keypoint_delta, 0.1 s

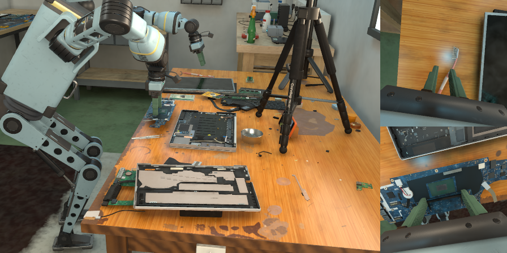R -118 556 1461, 0 100 0, -9 0 -100, 76. L 85 525 2104, 32 95 -4, -22 3 -98, 24. Base. Camera 597, 1 40 92, 100 -3 0

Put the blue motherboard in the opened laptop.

R500482500499500484502500516 L495503505523489459524490540
